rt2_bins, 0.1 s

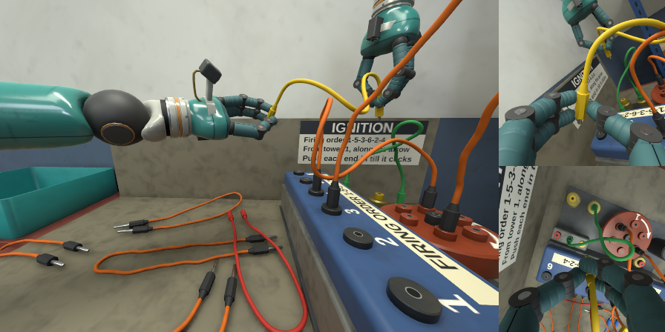R 541 -291 1126, 0 0 -100, -96 -29 0, 0, tips 0 -4 143, 12 5 145, -12 14 147. L 535 -67 1090, 38 -92 3, -75 -33 -58, 8, tips 0 12 145, 12 -12 147, -12 -14 146. Base. Head -4 13. Camera 201 -7 1073, 97 -7 -23, -7 -100 0

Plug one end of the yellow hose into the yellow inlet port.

0 128 132 125 136 133 134 255 128 128 128 128 128 128 128 128 128 128 128 128 128 128 128 255 128 128 128 128 128 128 128 128 128 128 128 128 128 128
